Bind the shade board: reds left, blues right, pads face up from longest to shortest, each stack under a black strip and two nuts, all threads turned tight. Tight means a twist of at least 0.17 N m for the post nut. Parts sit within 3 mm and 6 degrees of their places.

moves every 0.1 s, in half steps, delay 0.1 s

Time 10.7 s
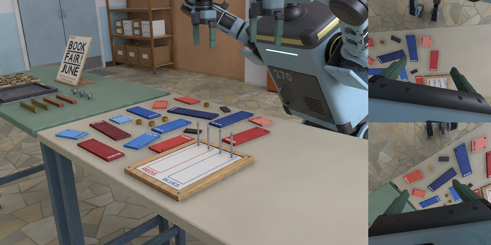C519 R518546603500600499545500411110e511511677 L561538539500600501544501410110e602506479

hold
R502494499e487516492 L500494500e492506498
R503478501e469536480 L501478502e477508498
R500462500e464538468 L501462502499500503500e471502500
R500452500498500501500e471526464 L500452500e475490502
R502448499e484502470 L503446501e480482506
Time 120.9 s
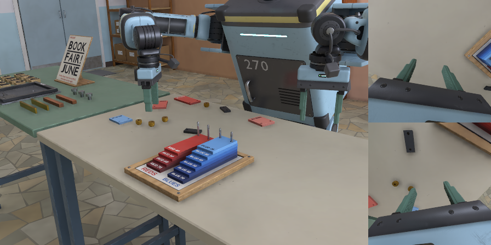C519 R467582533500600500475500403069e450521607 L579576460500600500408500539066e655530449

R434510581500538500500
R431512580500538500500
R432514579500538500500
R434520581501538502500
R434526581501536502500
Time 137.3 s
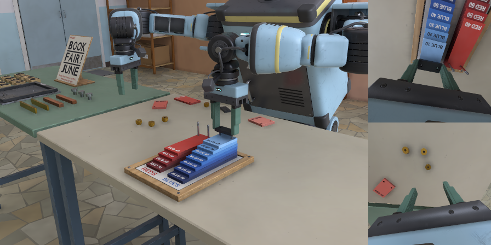C519 R448577561500600500452500412066e454524638 L523588474500600500432500573055e595533449

L499512498e500498500
L500506500
hold
hold
L500500500500498500511
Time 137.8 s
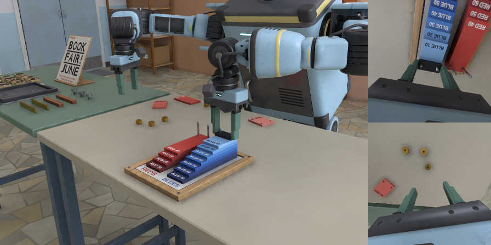C519 R448577561500600500452500412066e454524638 L523590474500600500432500573055e595532449

hold
hold
hold
R498500501500500500503 L500496500
R493500512 L500482500
R485500524 L502466506500494500500
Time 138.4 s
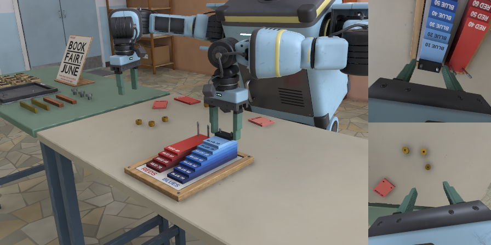C519 R447577562500600500452500412069e454524639 L523588474500600500431500573066e595532449

R472500545 L507456524500472500500
R461500564 L513454542500446500500
R457500572 L517464558500428500500e495472503
R457500572 L520478566502420499500
R455500569 L521488568502414499500
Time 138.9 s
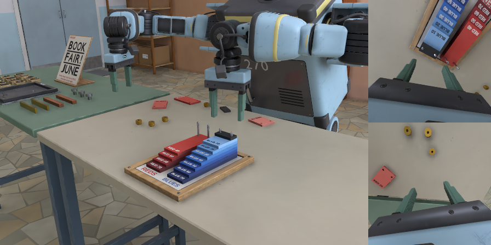C519 R439576577500600500452500412069e459528652 L526578485499600500407500537066e594525450

R457500565 L521492568501412497500
R466500554 L521496568501412497500
R478500536 L520498566500414500500e477482513
R487500521 L520500566500414500503e476480514
L522500565502416499500e474486515
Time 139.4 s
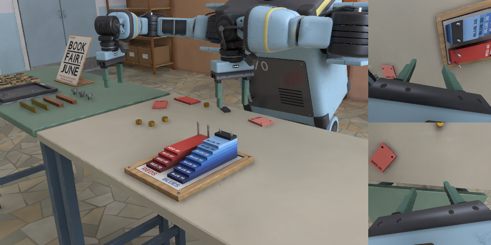C519 R429577591500600500452500412069e464531660 L532576505500600499414499449068e587522453

R498500501 L518500555502428499500e473488518
L511500538500450500500
L506502520500472500500
L503502508502488499500
hold
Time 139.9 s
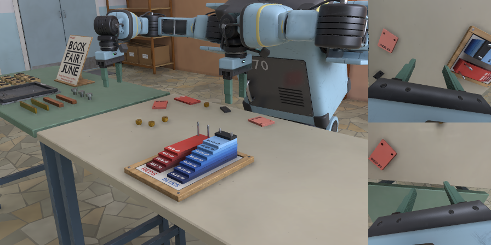C519 R429577591500600500452500412069e464530660 L535577515500600500441500419069e583520456

hold
L500500500
B499502498
B497506494
B496511489
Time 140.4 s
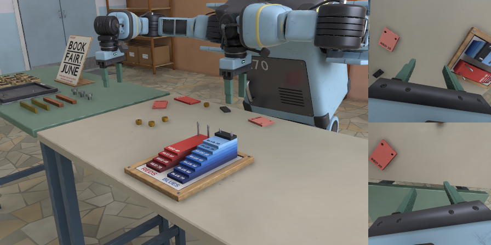C519 R431577593500600500451500413069e466530660 L535577515500600500440500420069e583520455

B494516484
B492521480
B491525476
B490528473
B489531470
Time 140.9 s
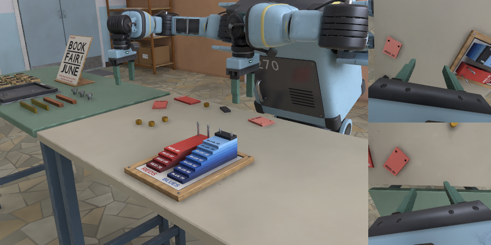C519 R445577601500600500443500418069e484530665 L543577514500600500433500426069e585520451

B488533468
B487535466
B487537464
B487537463
B487537464
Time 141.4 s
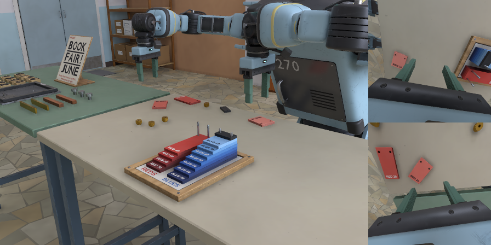C519 R469576611500600500433500426069e515530669 L554576512500600500424500435069e586520444

B487536465
B488534467
B489533468
B489530470
B490527474
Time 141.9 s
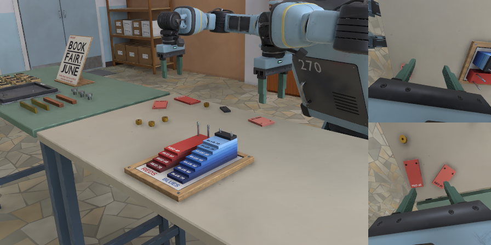C519 R491576617499600500424500435069e545530669 L563576508500600500416500445069e587520437

B491523478
B493519481
B495515485
B496510490
B498505495
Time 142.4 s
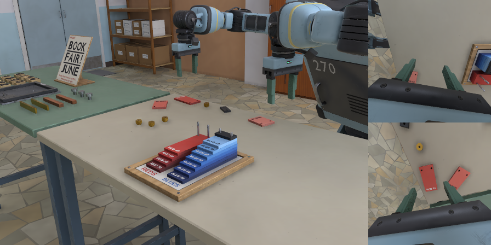C519 R501576619499600500421500439069e560530668 L567576506500600500413500450069e587520433

hold
hold
hold
hold
hold
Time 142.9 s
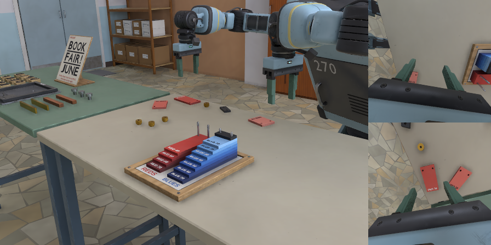C519 R501577620500600500421500439069e561530668 L567576507500600500413500450069e587520433

R501512502
R502528506
R502552506500502500500
R501570504
R502574503
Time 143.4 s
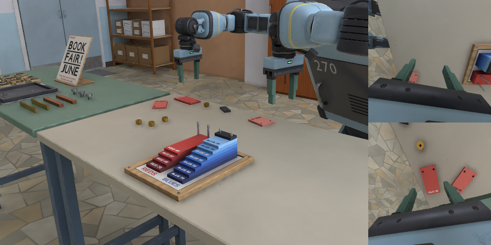C519 R502587620500600500420500440069e562532668 L567576507500600500413500450069e587520433

R502568503
R501550502
R500530500
R500514500500500500500
R500506500
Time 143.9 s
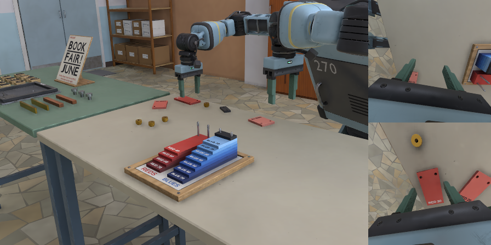C519 R502599621500600500420500440069e561533668 L567576507500600500413500450069e587520433

hold
hold
R497510499
R497520499
R497524499500498500500
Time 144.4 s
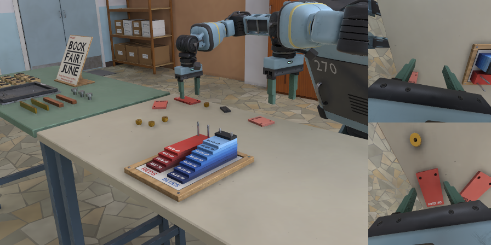C519 R501602621500600500420500440069e561533668 L567576507500600500413500450069e587520433

R497522499
R499516498
R500510500500500500471
hold
hold
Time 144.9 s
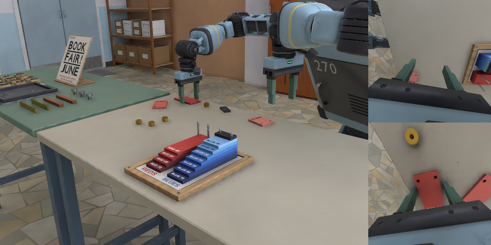C519 R501605621500600500420500440056e560534667 L567576507500600500413500450069e587520433

hold
R500496500
R502482499
R500462493500498500500
R498442465500488500500
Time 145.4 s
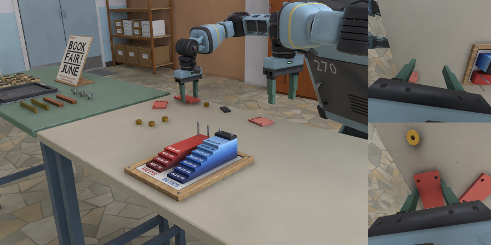C519 R501601620500600500421500439055e560533668 L567576507500600500413500450069e587520433

R499428433500478500500
R500436406500468500500e451480466
R498454389500462500500e438476450
R498466381502458499500e428476435
R500476377499458498500e431478429
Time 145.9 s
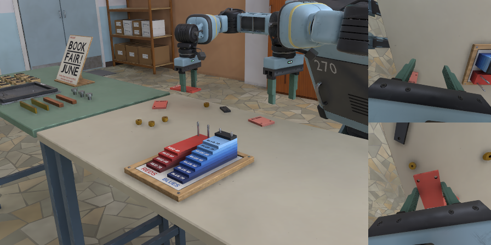C519 R501586594500600501443500418055e546528656 L567576507500600500413500450069e587520433

R500482377499458498500e434482424
R499486376500456500500e436480411
R499490376500456500500
R499490376498458501500
R500496377497458499500
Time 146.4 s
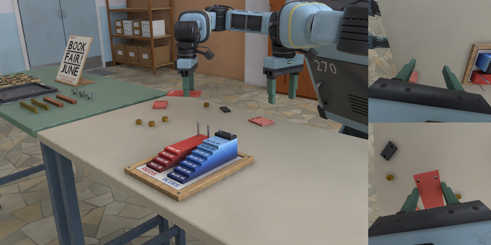C519 R501582560500600501481501402055e529524631 L567576506500600500413500450069e587520433

R499496376499456498500
R500498377500456500500e470492387
R499498376498456501500
R499498376498458501500
R500500377500458500500
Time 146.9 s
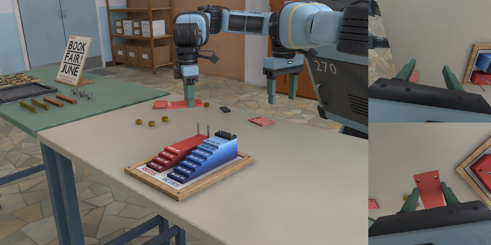C519 R501581523500600501527500404055e522523600 L567576507500600500413500450069e587520433

R500502377500456500500
R500500377498456501500
R498500379498458501500
R498500386498460501500
R499500409499468503500
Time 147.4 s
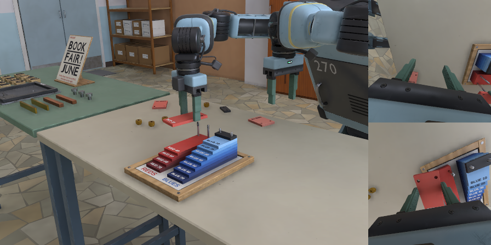C519 R501582490501600500562500422055e528526564 L567576506500600500413500450069e587520433

R499500438499478503500
R498500468500488500500
R497500488500496500500
R498500497
hold
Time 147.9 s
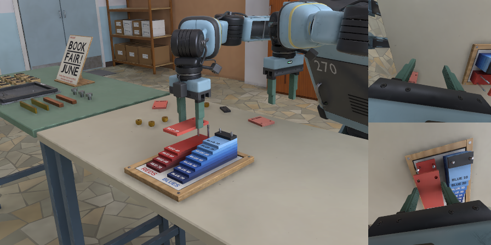C519 R501582483500600500568500427055e534528553 L567576507500600500413500450069e587520433

hold
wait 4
R507500507
R514500514
R516500516
R513500513
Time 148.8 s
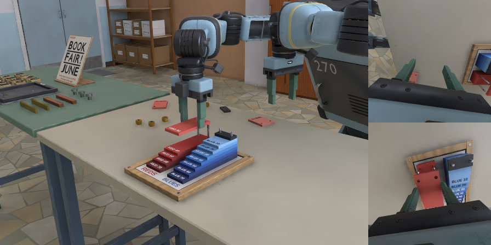C519 R503582486500600500568500427055e531527557 L567576507500600500413500450069e587520433

R508502509
hold
R501506502
R502506499500498500500
R500508500
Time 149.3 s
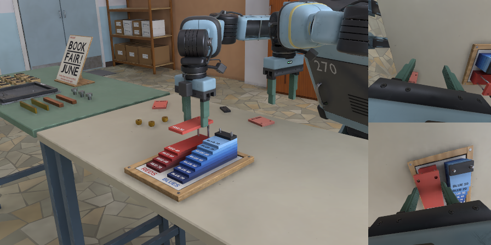C519 R504583487500600500568500427055e530527559 L567576507500600500413500450069e587520433

R500512500
R500522500
R500532500
R500538500
R500536500
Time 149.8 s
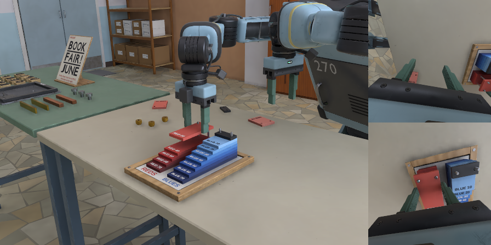C519 R504589487500600500569500427055e530531559 L567576507500600500413500450069e587520433

R500526500
R500516500
hold
hold
hold
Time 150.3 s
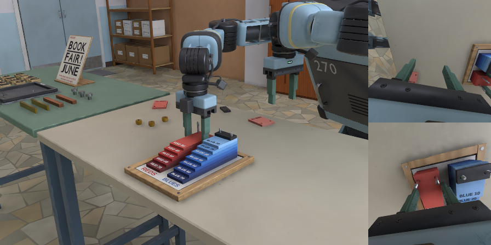C519 R504594487499600500569500427055e530533559 L567576507500600500413500450069e587520433

R500502500502500499511
hold
hold
hold
R500490500
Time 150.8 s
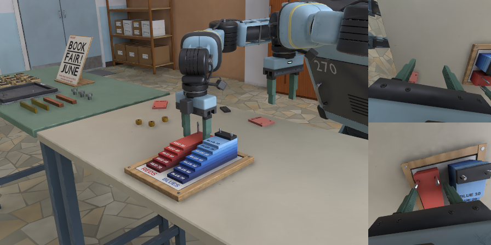C519 R504594487500600501569501427066e530533559 L567577507500600500413500450069e587520433

R500474500
R497456507498504501500
R494440521500510500500e491458523
R487440545500526500500
R479454577500544500500
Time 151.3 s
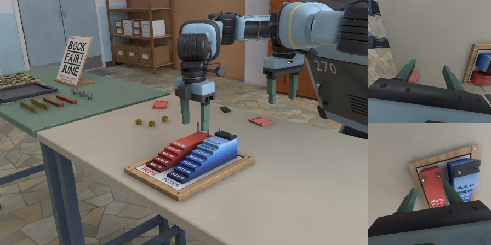C519 R503581492499600500561501421066e528525564 L567576506500600500413500450069e587519433

R472474603499556498500
R469486612500562500500
R469494615500562500503
R470498614500562500500
R469500615500564500500
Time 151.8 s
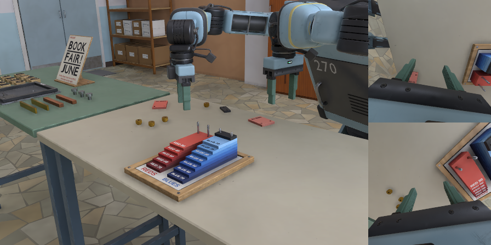C519 R494578525499600500502500400069e522522594 L567576506500600500413500450069e587520433

R469500615500564500500
R469502615502564499500e510494590
R469502615502564499500
R469504615500562500500
R469506615500562500500
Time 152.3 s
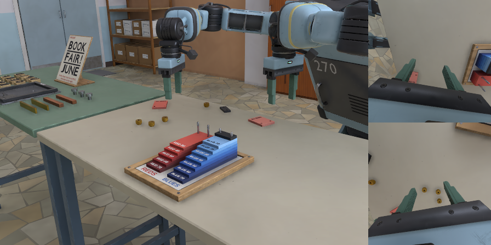C519 R486578553500600500450500413069e525522620 L567576506500600500413500450069e587520433

R470508614500564500500
R470510614501562502500
R470514614501562502500e531502564
R469520612500562500500
R469526612500562500500
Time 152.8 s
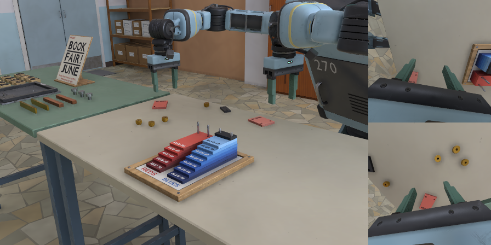C519 R477581585500600499410499457069e533524638 L567576507500600500413500450069e587519433

R471538611502560499500
R474544597501554502500
R478556582501544502500
R485556556501530502500
R493548529501516502500
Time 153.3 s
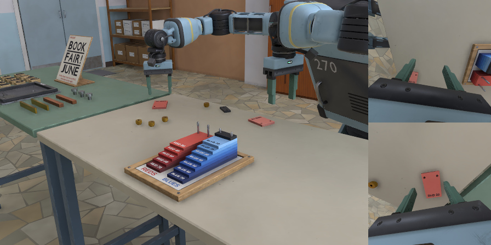C519 R471595609500600500400500502069e538530646 L567576507500600500413500450069e587519433

R498532508
R500516500500500500500
hold
hold
R500500500
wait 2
R499508498
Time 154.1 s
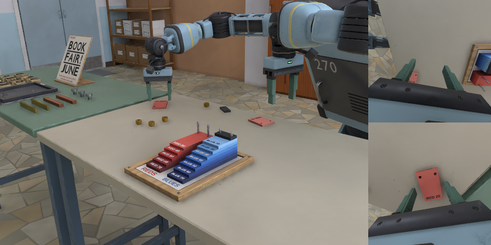C519 R471599610500600500400500504069e537532646 L567576507500600500413500450069e587519433

R499518498
R499522498
R498522501
R498516501
R500508500500498500471
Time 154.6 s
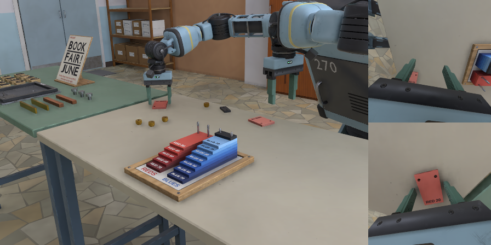C519 R470604610500600500400500505069e537533645 L567577507500600500413500450069e587519433

hold
R500502500
hold
R500498500
R500484500
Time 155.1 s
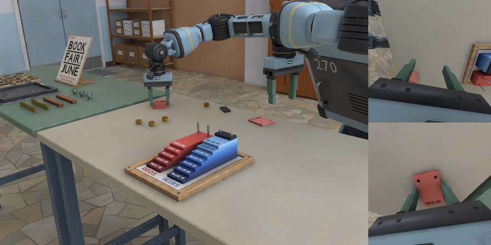C519 R470604610500600500400500504055e537534645 L567577507500600500413500450069e587519433

R501464494500498500500
R506442469500486500500e495476496
R513430443502470499500e492468488
R520436415502456499500e482474473
R522450396499446498500e477478462
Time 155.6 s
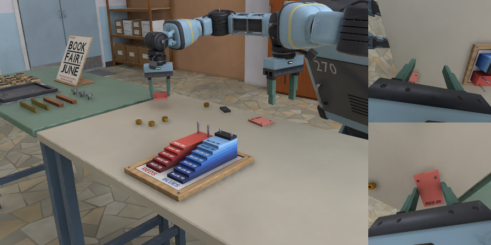C519 R473590598500600500402500482055e535528643 L567576507500600500413500450069e587520433

R524468388499442498500
R525476387499440498500
R528482383499438498500
R528486383500438500500
R528488383500438500500e473490427
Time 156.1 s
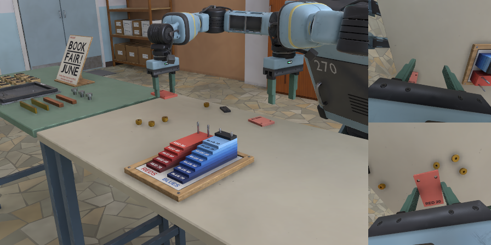C519 R481583563500600501432500427055e527525627 L567576507500600500413500450069e587520433

R528490383499438498500e477488422
R528494383499438498500e478492413
R526496384500438500500
R528498383500438500500
R528498383497438499500
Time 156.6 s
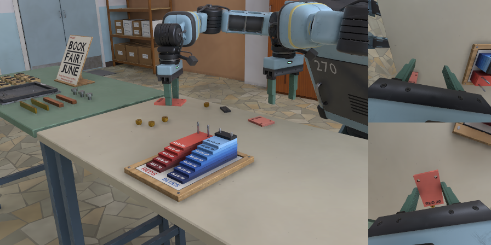C519 R489581531500600501485501401055e522523603 L567576507500600500413500450069e587520433

R528500383497438499500
R528502383500438500500
R526500384500438500500
R528500383500438500500
R526500388500440500500
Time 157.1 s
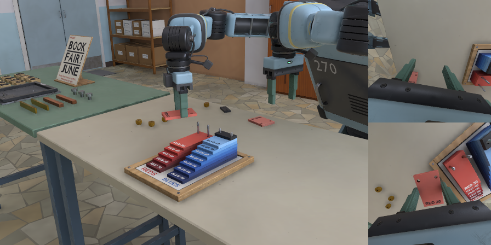C519 R496582499501600501543500410055e525526573 L567576507500600500413500450069e587520433

R523498398498444501500
R518498423498458501500
R513500448498472501500
R506500472500484500500
R501500490
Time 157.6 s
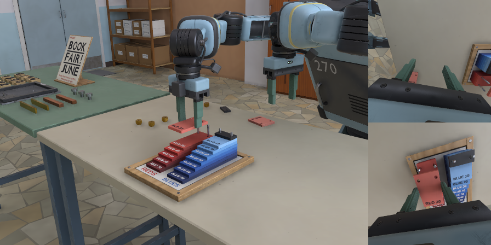C519 R500581483500600500568500426055e534527552 L567576507500600500413500450069e587520433

R501500497500498500500
hold
hold
hold
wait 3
R507500507
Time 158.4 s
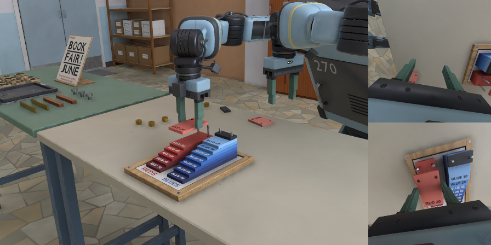C519 R500582483500600500568500427055e534528552 L567576506500600500413500450069e587520433

R516500516
R517500518
R514500514
R510502508500500500500
R505504504
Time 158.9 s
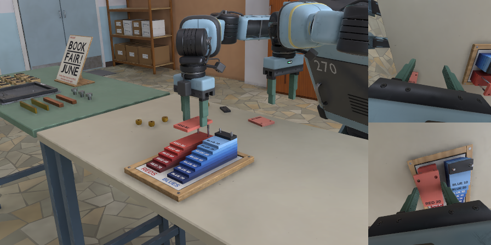C519 R504582487500600500568500427055e531527559 L567576507500600500413500450069e587520433

R501506502
R500506500
R500508500
R500510500
R500518500
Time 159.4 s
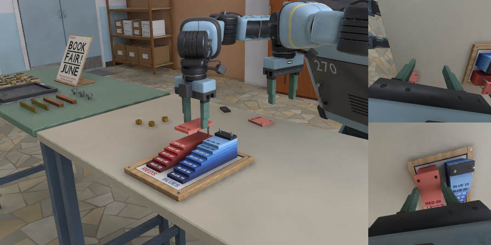C519 R504584487500600500568500427055e530528559 L567576507500600500413500450069e587520433

R500524500
R500530500
R502530499
R502522499
R500512500
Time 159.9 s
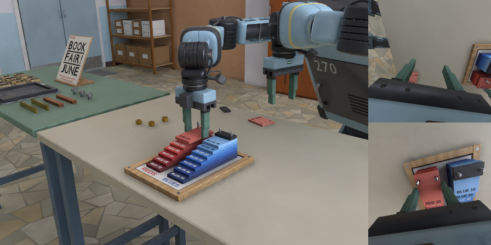C519 R504591487500600500568500427055e530532559 L567577507500600500413500450069e587520433

hold
hold
hold
R501504502502500499511
hold
hold
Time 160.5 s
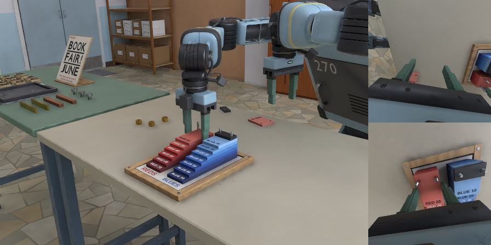C519 R504592487500600500568500427065e530532559 L567577507500600500413500450069e587520433

R500498500
R500490500 L499500510
R500476500 L498500526
R499458513500512500500e494470516 L493500550
R498442530498532501500e485454534 L488500580
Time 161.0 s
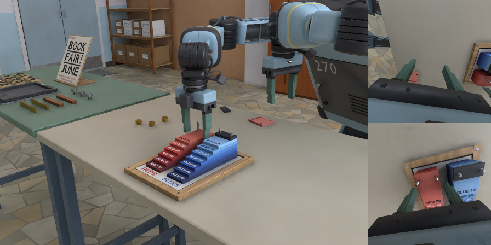C519 R504587488500600500565500424066e530529560 L566577512500600500413500450069e584520438

R498440552498554501500e478458560 L487504600
R500452572500574500500 L487512607
R501466584500586500500 L487528603
R501476584500590500500 L487548593
R502484583500590500500 L490568574501502502500
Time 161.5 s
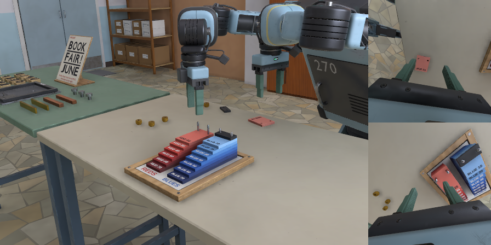C519 R504575507499600500502500400066e524520581 L562583540501600500413500450069e573523464

R502490583500590500500 L492584553e488540554
R501494584500590500500e497484582 L496578529
R502496585500590500500e501484581 L498558511
R501498584500588500500e506488580 L498536501
R501498584500588500500e509494578 L500518500
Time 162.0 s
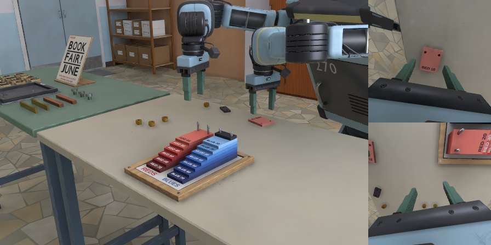C519 R505573530499600500426500432066e523516605 L561600547500600500413500451069e571532473

R501498584500590500500e513494578
R502502585500590500500e516494578
R502502583500590500500
R501502584500590500500
R501502584500588500500 L500500500
